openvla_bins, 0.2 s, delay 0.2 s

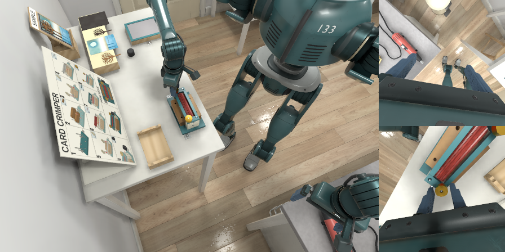R -56 -145 910, -2 46 89, -26 86 -44, 35. L 328 222 597, -1 46 89, -79 -55 27, 110. Base. Camera 832, 1 -46 -89

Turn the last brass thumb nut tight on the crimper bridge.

128 128 128 129 85 47 82 128 128 128 128 128 128 255 128 128 128
